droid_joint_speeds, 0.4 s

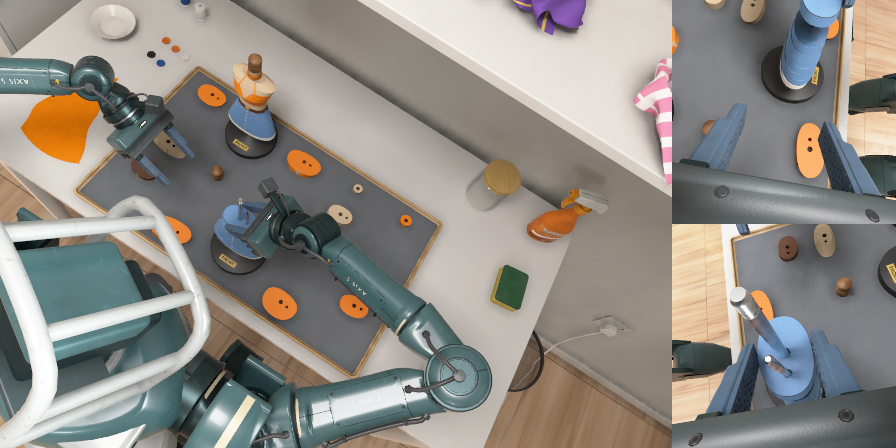R joints 120 46 -116 128 -57 32 -25, 349 -17 189, 1 71 -70, 100 -3 -1, 47. L joints 115 70 -112 123 -49 54 -52, 368 148 184, 0 -71 -71, -100 0 0, 65. Torso joints 327. Base. Camera 60 -212 1074, 40 4 -92, 51 -84 18

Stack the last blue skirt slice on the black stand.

[-0.13, -0.04, -0.13, 0.01, -0.20, -0.17, 0.01, 0.61, 0.00, 0.00, 0.00, 0.00, 0.00, 0.00, 0.00, 0.41, 0.000, 0.000, 0.000, 0.000]
